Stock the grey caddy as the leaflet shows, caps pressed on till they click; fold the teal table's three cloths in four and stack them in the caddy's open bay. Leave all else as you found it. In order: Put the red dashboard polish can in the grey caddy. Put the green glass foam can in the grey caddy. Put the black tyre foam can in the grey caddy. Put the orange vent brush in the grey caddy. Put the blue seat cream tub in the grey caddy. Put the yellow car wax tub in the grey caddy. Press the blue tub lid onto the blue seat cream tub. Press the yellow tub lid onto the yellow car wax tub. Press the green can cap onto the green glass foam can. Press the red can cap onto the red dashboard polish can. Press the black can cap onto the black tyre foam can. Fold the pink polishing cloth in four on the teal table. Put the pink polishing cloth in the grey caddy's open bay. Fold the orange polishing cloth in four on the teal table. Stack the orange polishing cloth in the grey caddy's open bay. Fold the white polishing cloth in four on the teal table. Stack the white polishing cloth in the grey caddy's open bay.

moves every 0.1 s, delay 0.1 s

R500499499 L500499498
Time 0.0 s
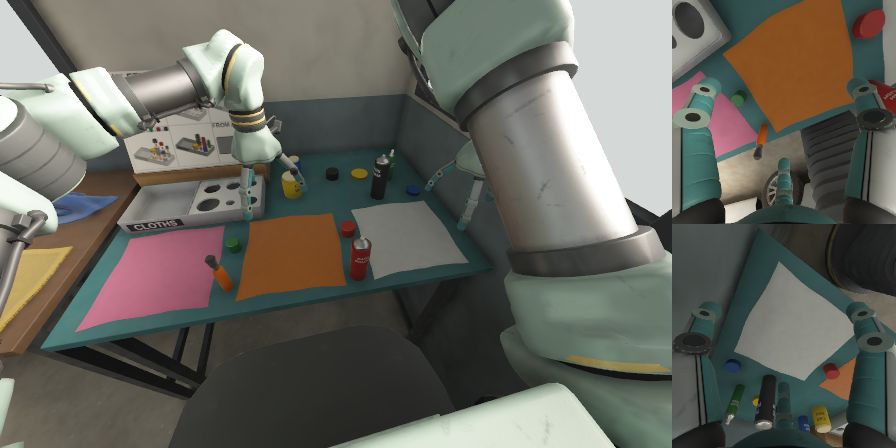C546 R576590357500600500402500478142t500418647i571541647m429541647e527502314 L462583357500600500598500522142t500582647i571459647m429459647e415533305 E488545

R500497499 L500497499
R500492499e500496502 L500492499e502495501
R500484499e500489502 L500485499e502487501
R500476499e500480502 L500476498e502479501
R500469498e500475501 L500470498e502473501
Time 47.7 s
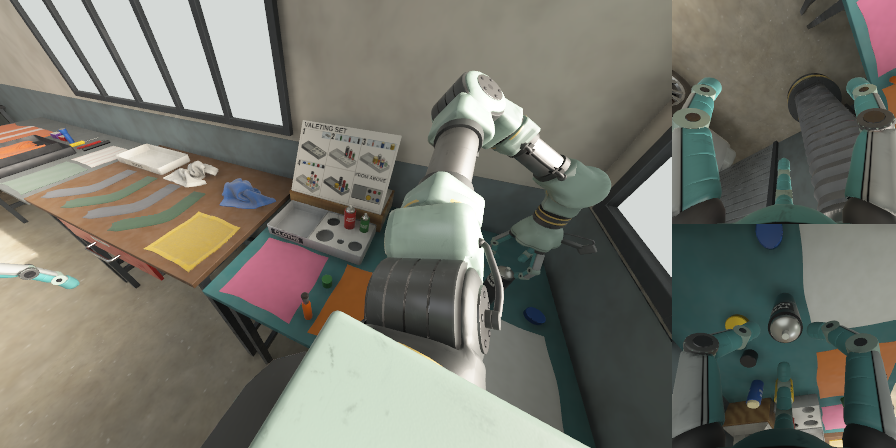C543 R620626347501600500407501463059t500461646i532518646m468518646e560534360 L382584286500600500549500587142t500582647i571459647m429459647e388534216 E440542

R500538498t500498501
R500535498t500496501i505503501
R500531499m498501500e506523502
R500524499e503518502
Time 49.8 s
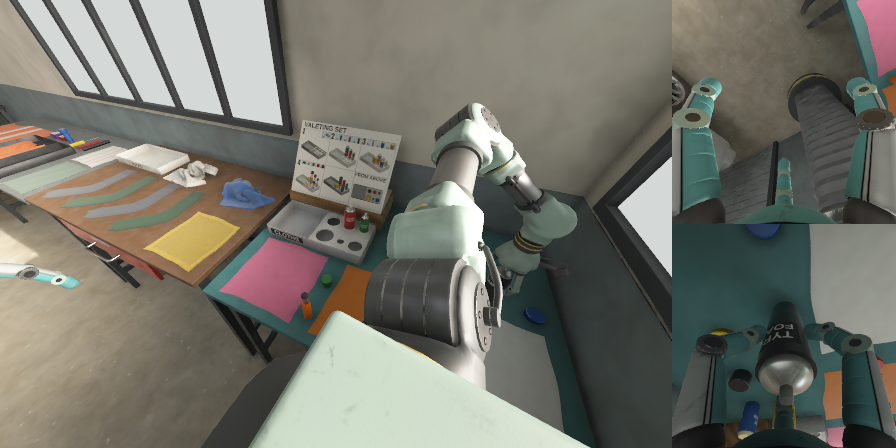C543 R620645347501600500407501463046t500470647i529517646m474515646e565546361 L381584286500600500549500587142t500582647i571459647m429459647e388534216 E440542

Ri471482485
hold
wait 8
R500488498
R500476498
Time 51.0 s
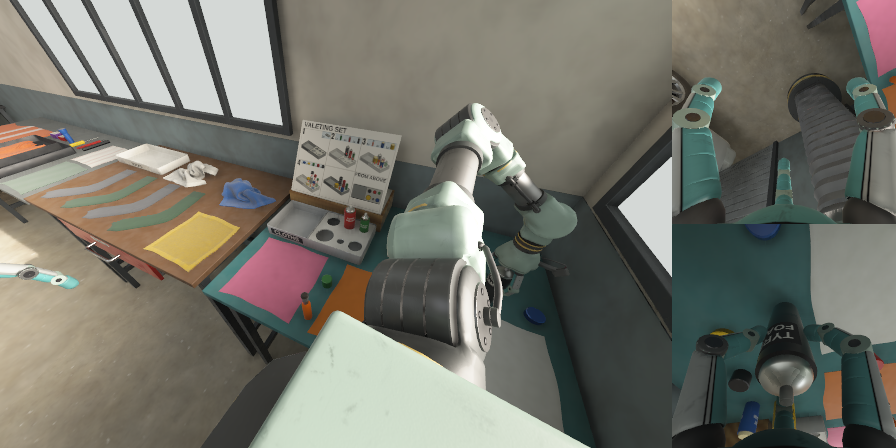C543 R620645347501600500407501463045t500471646i528517646m474515646e565546361 L381584286500600500549500587142t500582647i571459647m429459647e388534216 E440542

R499459499
R495448501
R483448506
R470456511
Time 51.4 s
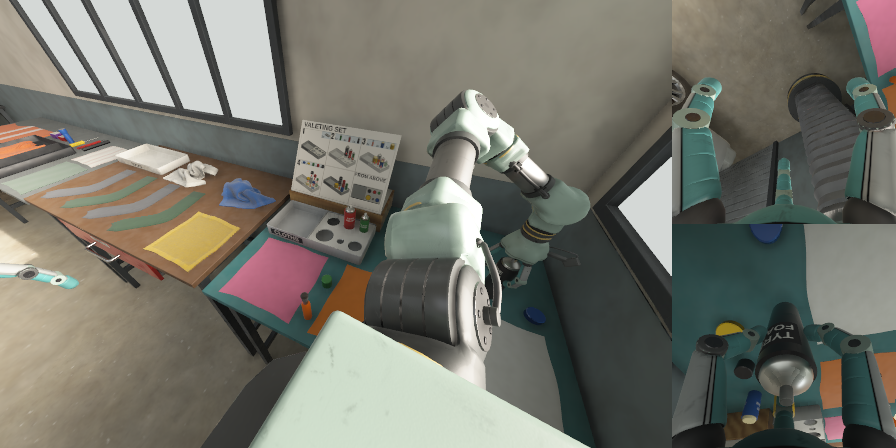C543 R619634347501600500407501463045t500471646i528517646m474515646e561540361 L381584286500600500549500587142t500582647i571459647m429459647e388534216 E440542

R457469516
R450480519
R446488521
R445491522
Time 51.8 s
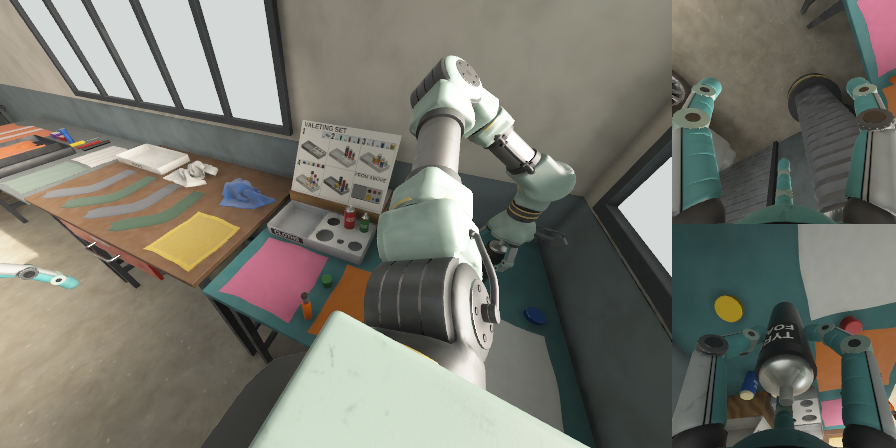C543 R608624352501600500407501463045t500471646i528517646m474515646e550528362 L381584286500600500549500587142t500582647i571459647m429459647e388534216 E440542

R445491521
R445491521i472481484m528484485
R445491521
R444491521
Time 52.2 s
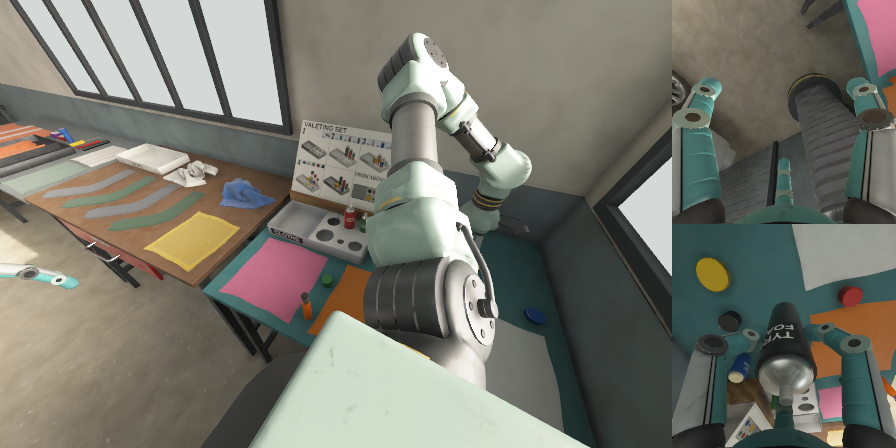C543 R590622359501600500407501463045t500471646i528517646m475515646e534522363 L382584286500600500549500587142t500582647i571459647m429459647e388534216 E440542

R445491521e448490494
R444491521
R445493522
R445494523
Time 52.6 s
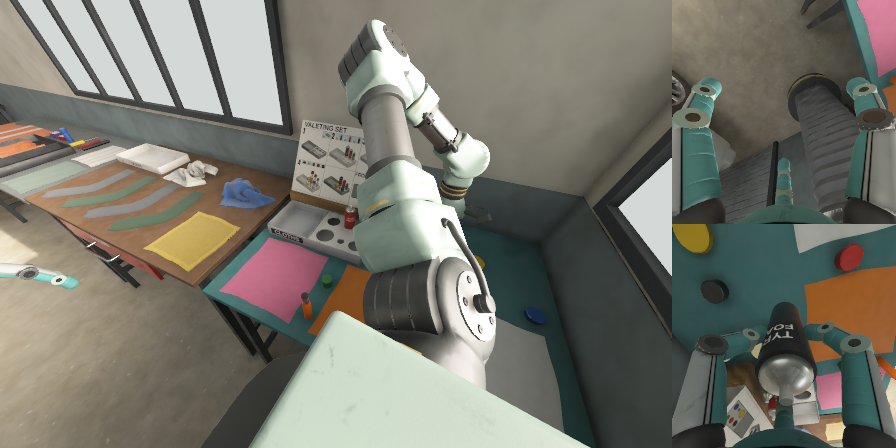C543 R570620368501600500407501463045t500470646i529516646m475515646e517518361 L382584286500600500549500587142t500582647i571459647m429459647e388534216 E440542

R446496524
R446498525
R446500525
R446501525e456511488
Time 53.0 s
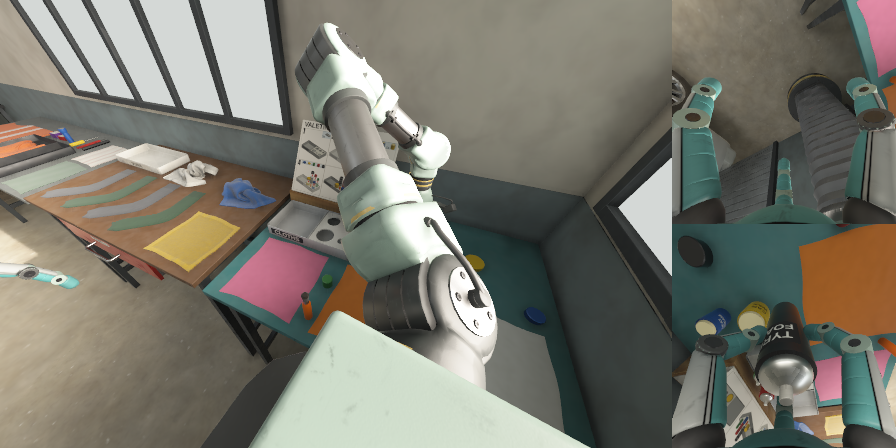C543 R552619376501600500407501463045t500470646i529516646m475515646e500519358 L382584286500600500549500587142t500582647i571459647m429459647e389534216 E440542

R447501525
R447501525
R447502526m526483485
R447502526
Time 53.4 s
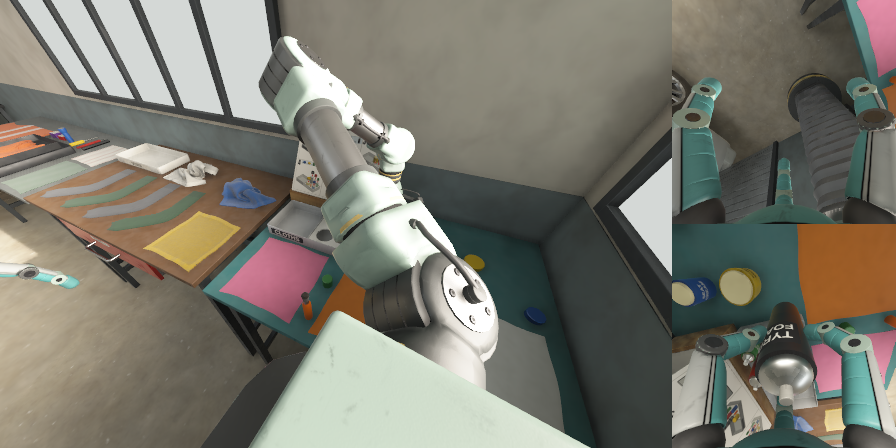C543 R535620385501600500407501463045t500470646i529516646m475515646e487522354 L382584286500600500549500587142t500582647i571459647m429459647e389534216 E440542

R446502526
R447501525
R447501526
R447501526e478519491
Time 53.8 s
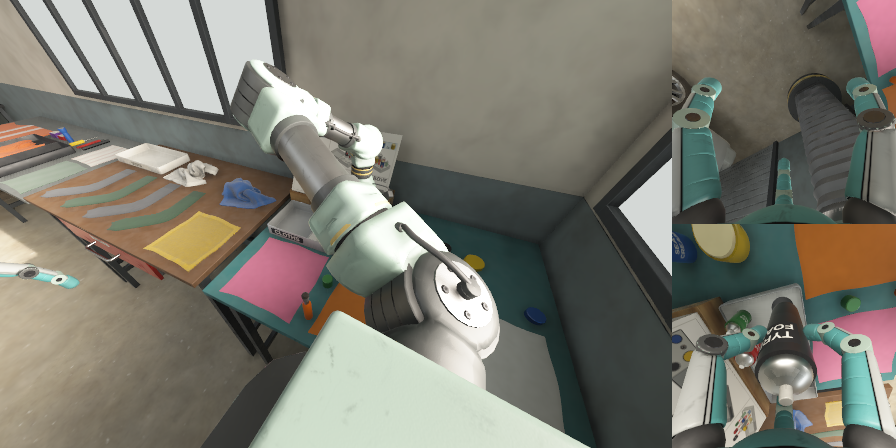C543 R518622394501600500407501463045t500470646i528516646m475515646e475528350 L382584286500600500549500587142t500582647i571459647m429459647e389533216 E440542

R447502527
R450502529
R460503536
R473504544
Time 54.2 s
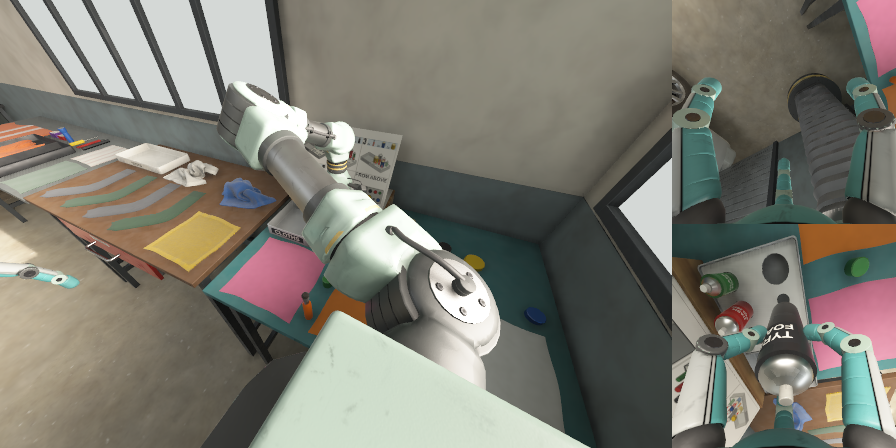C543 R501623403501600500407501463045t500470646i528516646m475515646e469534347 L382584286500600500549500587142t500582647i571459647m429459647e389533216 E440542

R491506551
R505507553
R514509547
R515511538
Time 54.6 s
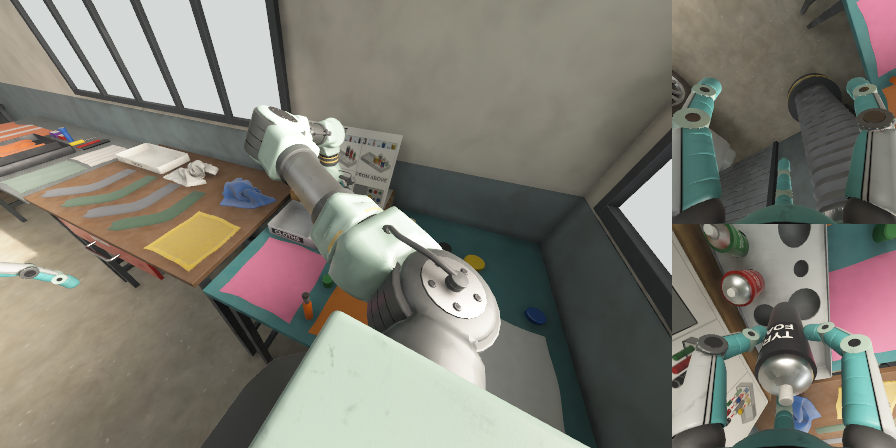C543 R497626420501600499407501463045t500470646i528516646m475515646e475544354 L382584286500600500549500587142t500582647i571459647m429459647e389533216 E440542

R511513523
R505513510
R502509502
hold
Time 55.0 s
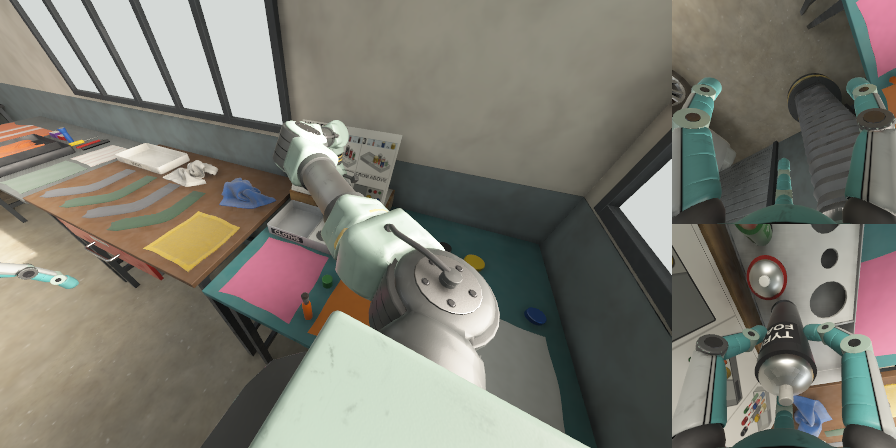C543 R500631427501600499407501463045t500470646i528516646m475515646e484553361 L382584286500600500550500587142t500582647i571459647m429459647e388533215 E440542

hold
hold
R501497498
hold
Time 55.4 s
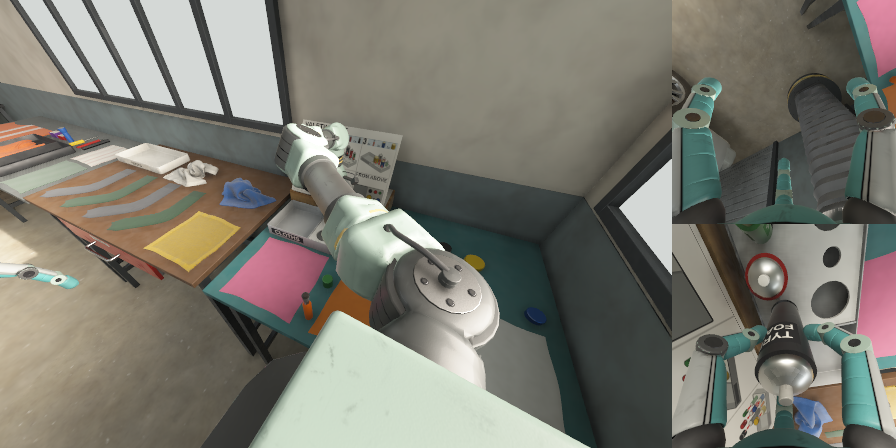C543 R500632428501600500407501463045t500470646i528516646m475515646e485554361 L382584286500600500549500587142t500582647i571459647m429459647e389533216 E440542

hold
hold
R500496497
R500496497
R500496497
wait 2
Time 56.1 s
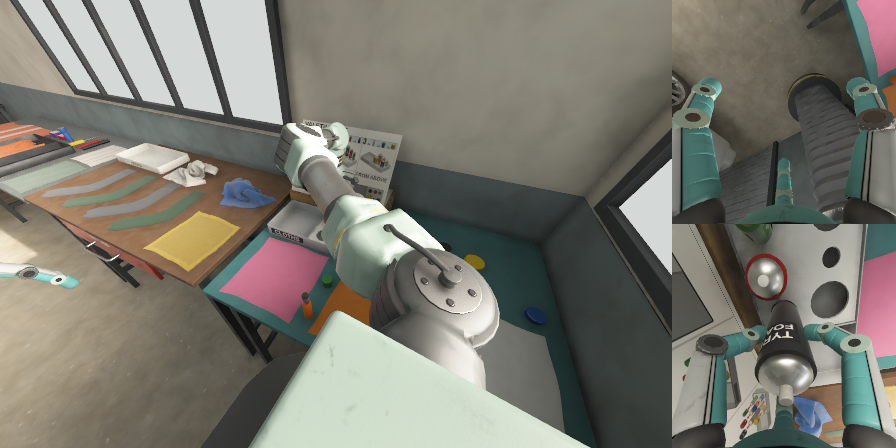C543 R500632428501600500407501463045t500470646i528516646m475515646e484554361 L382584286500600500549500587142t500582647i571459647m429459647e389533216 E440542

R500499498
R500501499
R500502499
R500503498
R501503498
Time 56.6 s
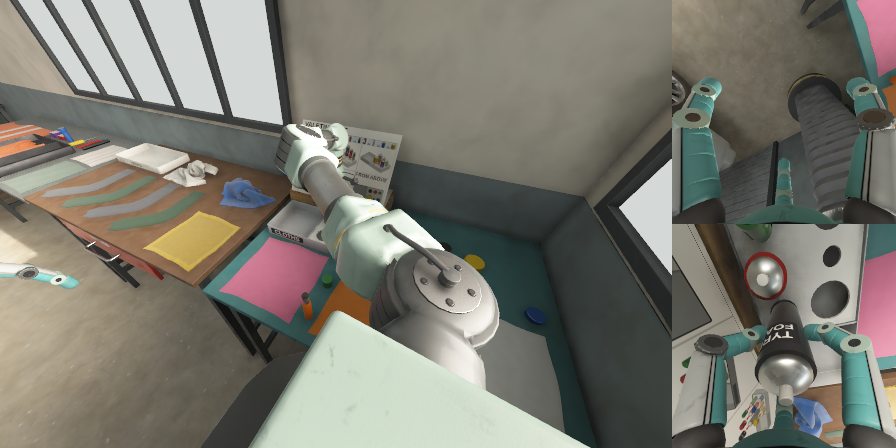C543 R499633428501600500407501463045t500470646i528516646m475515646e485554361 L382584286500600500549500587142t500582647i571459647m429459647e389533216 E440542

R501503498
R501503498
R500503498
hold
